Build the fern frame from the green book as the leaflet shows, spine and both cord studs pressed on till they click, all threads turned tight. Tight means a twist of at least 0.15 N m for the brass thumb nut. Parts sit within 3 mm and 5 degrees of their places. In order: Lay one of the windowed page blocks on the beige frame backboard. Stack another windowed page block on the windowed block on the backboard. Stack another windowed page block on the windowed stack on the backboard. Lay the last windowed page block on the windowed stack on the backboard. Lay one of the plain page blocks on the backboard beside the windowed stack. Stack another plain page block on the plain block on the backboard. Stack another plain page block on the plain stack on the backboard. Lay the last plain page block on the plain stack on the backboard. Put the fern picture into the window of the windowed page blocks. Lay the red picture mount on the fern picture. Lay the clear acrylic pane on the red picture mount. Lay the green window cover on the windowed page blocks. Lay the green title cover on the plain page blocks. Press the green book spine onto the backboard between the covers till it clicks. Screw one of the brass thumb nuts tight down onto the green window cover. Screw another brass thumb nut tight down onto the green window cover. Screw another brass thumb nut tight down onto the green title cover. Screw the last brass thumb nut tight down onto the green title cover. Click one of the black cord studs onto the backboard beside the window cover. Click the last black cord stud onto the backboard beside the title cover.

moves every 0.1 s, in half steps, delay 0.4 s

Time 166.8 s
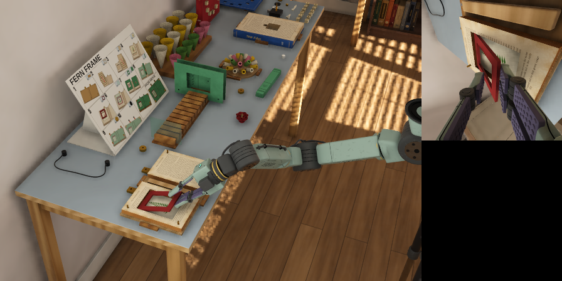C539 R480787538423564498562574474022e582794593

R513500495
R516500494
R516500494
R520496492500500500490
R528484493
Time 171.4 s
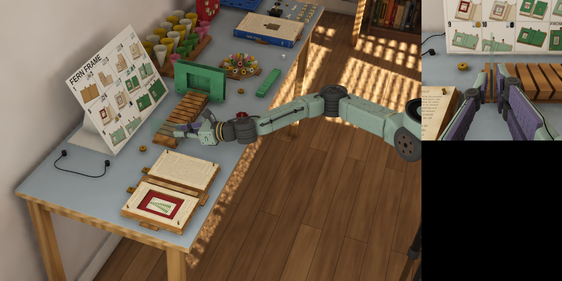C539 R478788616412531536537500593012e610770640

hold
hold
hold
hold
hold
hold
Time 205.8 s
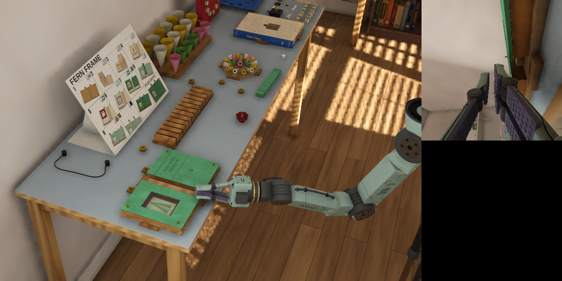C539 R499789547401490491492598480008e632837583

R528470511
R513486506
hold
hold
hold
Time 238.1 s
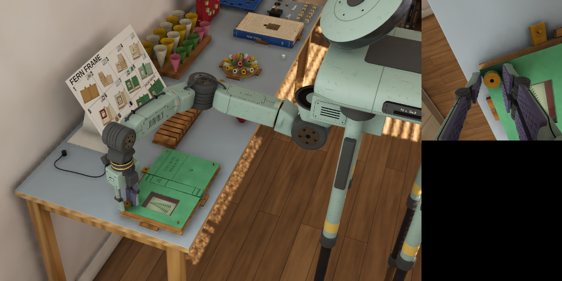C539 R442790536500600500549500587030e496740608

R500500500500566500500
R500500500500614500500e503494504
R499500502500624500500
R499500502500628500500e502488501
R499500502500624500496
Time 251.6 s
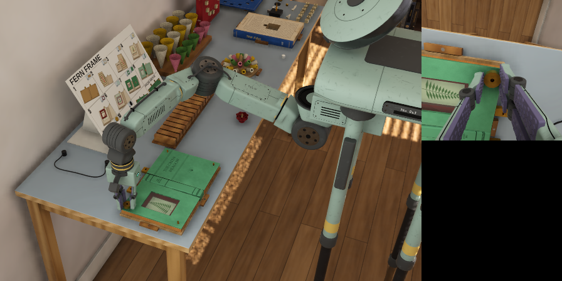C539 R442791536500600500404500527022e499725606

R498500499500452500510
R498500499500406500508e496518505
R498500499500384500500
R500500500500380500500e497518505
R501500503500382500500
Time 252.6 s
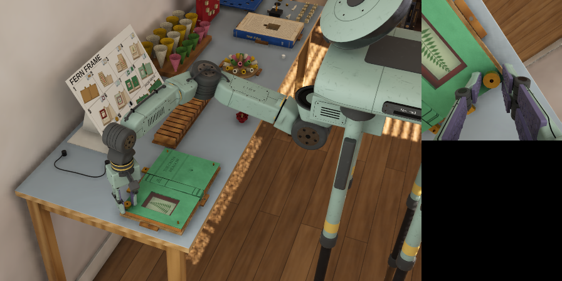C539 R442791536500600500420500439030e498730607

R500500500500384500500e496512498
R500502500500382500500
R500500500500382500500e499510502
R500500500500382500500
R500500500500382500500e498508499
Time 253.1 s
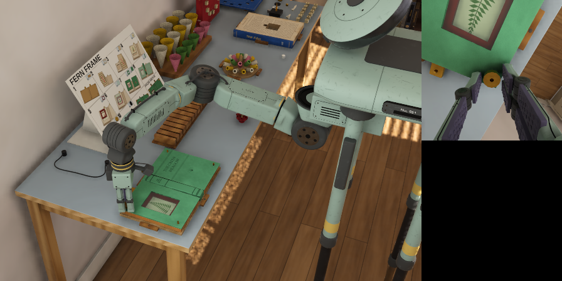C539 R442791536500600500524500403030e497735608

R500500500500384500500
R500500500500384500500e498508499
R500500500500382500500
R498500499499384502500e498508499
R498500499499382502500
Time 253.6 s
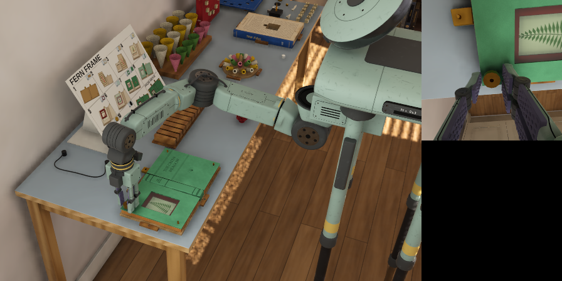C539 R442791536500600500596499473030e496738608

R500500500500384500500e497506496
R501500498500382500500
R500500500500382500500e500502500
R500502500500396500469
R500500500500478500500
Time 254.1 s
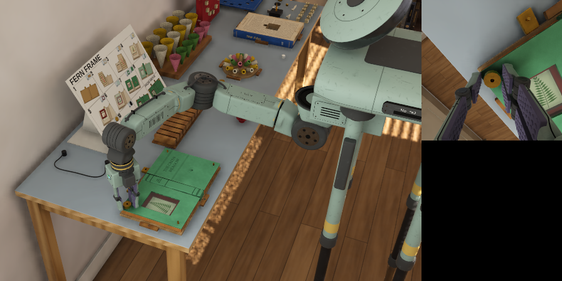C539 R442791536500600500578500562030e496740608

R500500500500562500500e500496500
R500500500500608500500
R500500500500616500500e502488501
R500500500500616500500
R500500500500620500500
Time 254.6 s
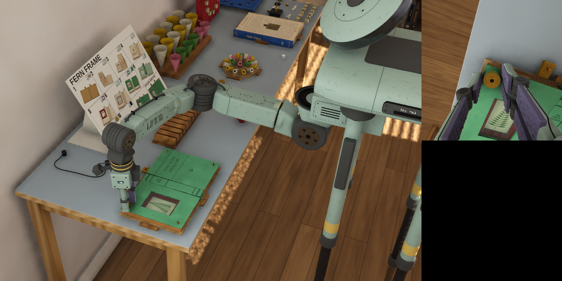C539 R442791536501600500517500599023e496741608

R502500501500618500500e503490504
R502500501500618500500
R502500501500618500500e501486498
R502500501501620498500
R502500501501618498500e503486499
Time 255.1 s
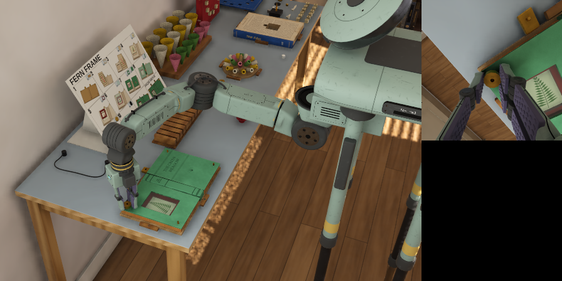C539 R442791536500600500589500545022e496740608

R502500501500616500500
R503500499500618500500e503486499
R501500498500620500500
R501500498500620500500e502486496
R501500498498618499500
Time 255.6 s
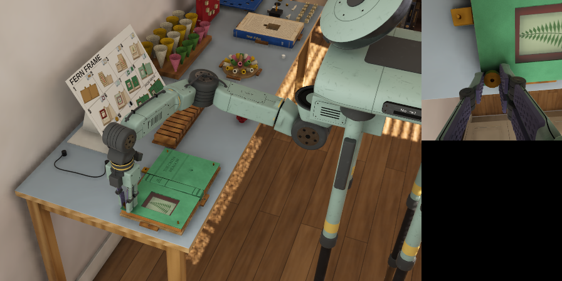C539 R442791536500600500577500436022e497736608

R501500498498616499500e502482496
R501500498498618499500
R501500498498618499500e504482497
R501500498500620500500
R499500497500620500500e504480495
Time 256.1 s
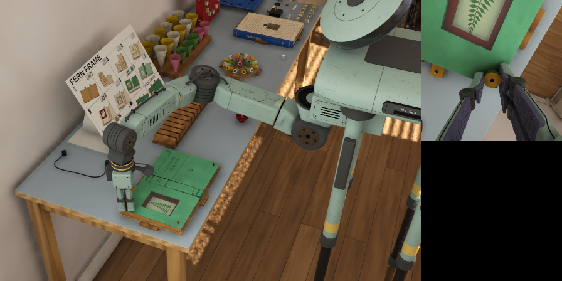C539 R442791536500600500492500400022e497734608

R499500497500612500500
R498500499500570500500
R498500499500530500500
hold
hold
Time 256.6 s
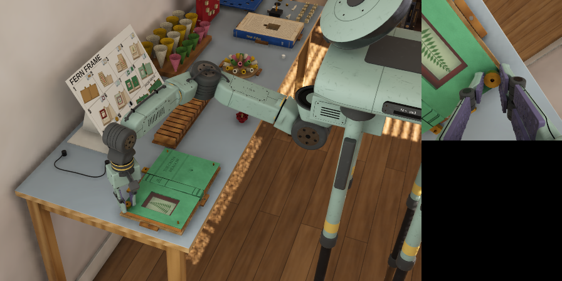C539 R442791536500600500406500467022e498728607

R498500499500502500516
hold
hold
hold
hold
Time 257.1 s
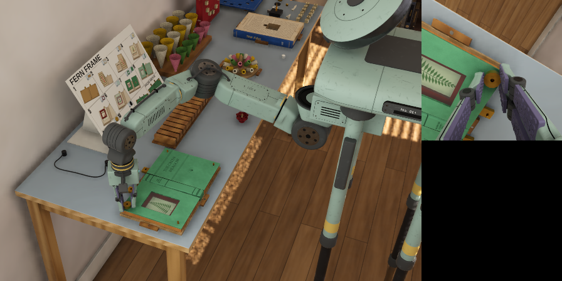C539 R443791536500600500401500488022e498728607

hold
R502496501500498500500
R503478508500488500500
R506460520500476500500
R512460557500462500500e525478550
R521476595500452500500e540484584
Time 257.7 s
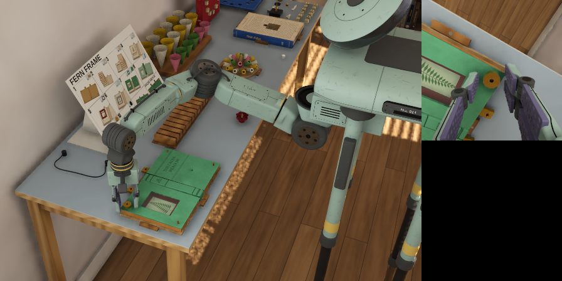C539 R442791536500600500401500489038e498728607

R526490621500444500500e549494601
R530498632500442500500e557506607
R532500636501440498500e561512603
R530502635501440498500e567516597
R531502639501440498500e572516590
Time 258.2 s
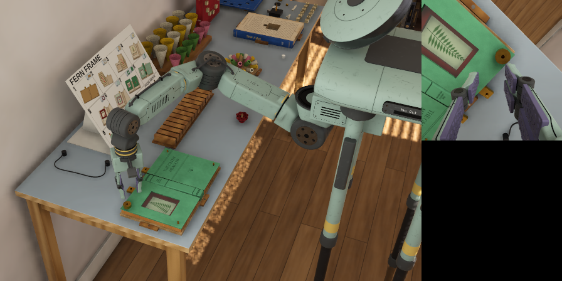C539 R445784547500600500407500464038e503724616

R530500635501442498500e574518580
R531500637501440498500e577522575
R530500636501440498500e579522567
R530500636501440498500e579518558
R530502635501440498500e578520551
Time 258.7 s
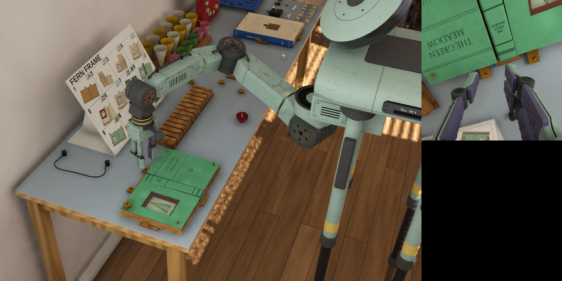C539 R454784585499600500442500419038e524728647

R530500635502440501500e574522545
R530500635502440501500e570524538
R530500635503440499500e568516530
R530502635501440498500e558514523
R529500634501440498500e551512518
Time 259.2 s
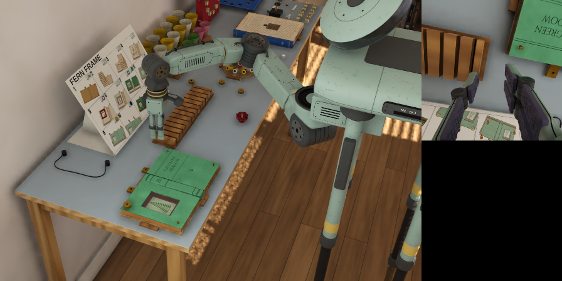C539 R461784617500600499487499401038e541733660

R530500636502440501500e546514515
R530500635502440501500e539512512
R530500635502440501500e531506509
R530500632502440501500e520502505
R530500636503440499500
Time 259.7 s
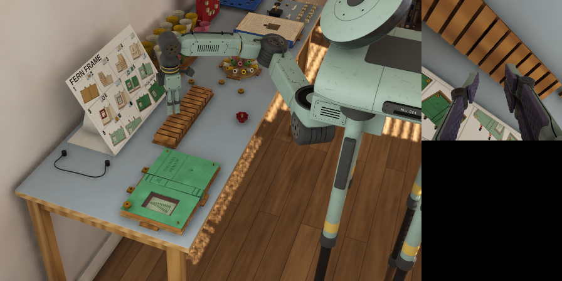C539 R470784652500600499539499408038e557738667

R528500631503442499500
R526500626502444501500
R523506604502450501500e486498498
R518512582502460501500e484496497
R512520559503468499500
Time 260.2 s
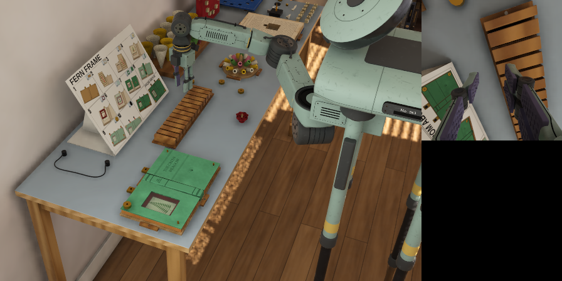C539 R478784688500600499581499441038e565740669

R504528538503478499500
R499520520502486501500
hold
R498498499
hold
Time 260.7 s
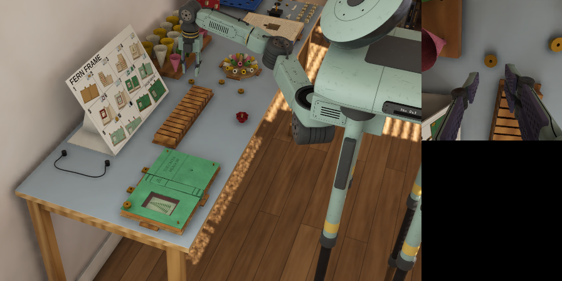C539 R484787714501600499598499480038e560742669

hold
hold
R501520498
R501538498
R501548498
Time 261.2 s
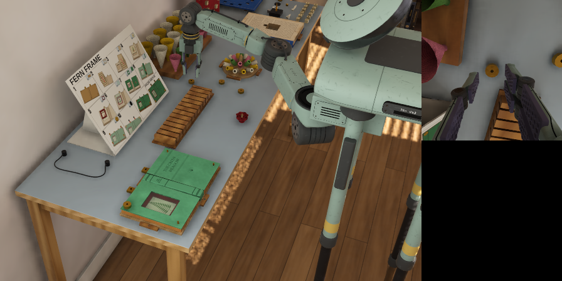C539 R484789715500600499599500484038e560742669

R500542500
R500524500
R500508500
hold
R500500500502500501481
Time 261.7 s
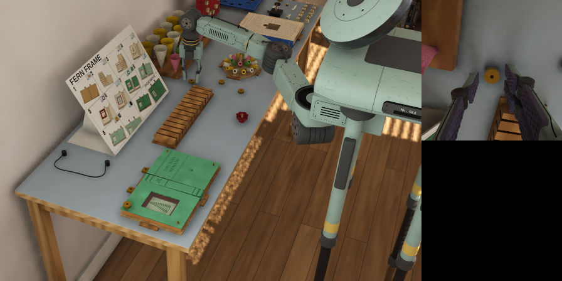C539 R484797715500600499599500483038e562747669

hold
hold
hold
hold
hold
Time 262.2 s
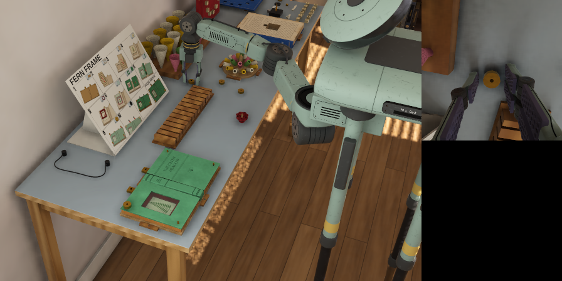C539 R484798715500600500599500484034e562748670

hold
R500500500498500499496
hold
hold
hold
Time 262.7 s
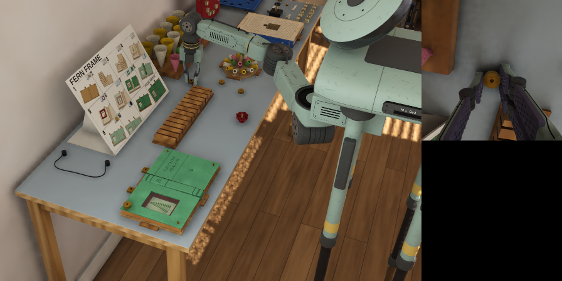C539 R484798715500600500599500483022e562748670

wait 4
R500478496500490500500
R500454487500480500500e505470498
R500426467502466501500
R500420445500454500500
R499440411498446499500
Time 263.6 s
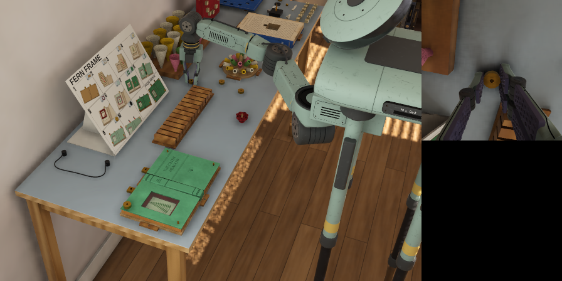C539 R484798715500600499599500484022e562747669

R498470379498444499500e538490505
R499494364498444499500e538494505
R499498364498446499500e529480501
R498500366498448499500e514476498
R499502360498446499500e505486498
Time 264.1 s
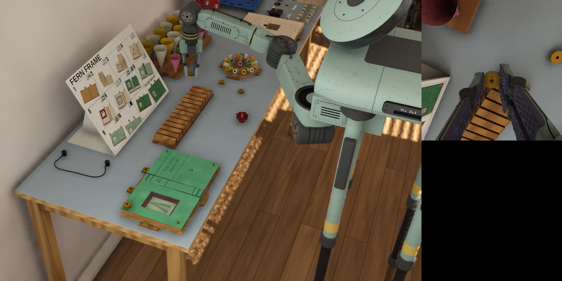C539 R484782704500600500599500516022e566740670

R500502362496446498500e494500499
R499502360496444498500e479504499
R496500361498446499500e470502497
R495500362498446499500e461500494
R496500361498444499500e449502491
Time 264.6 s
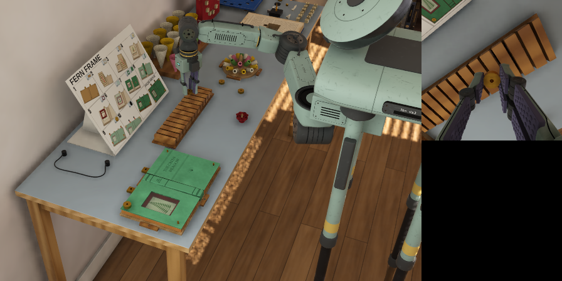C539 R484781669500600501580499560022e573736670

R498500361498446499500e439504488
R498500361498446499500e429500481
R499500360498446499500e423496476
R497502363497446501500e417498469
R496500365497446501500e412498462
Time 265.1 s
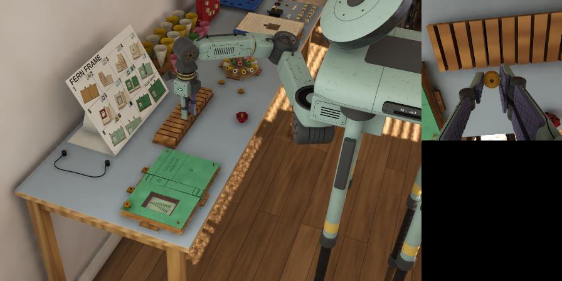C539 R483781630500600501537499593022e561736668

R498500361498446499500e404496451
R499500364498446499500e402496441
R499500364498446499500e403494433
R499500364497446501500e404496423
R496500365499448502500e408494414
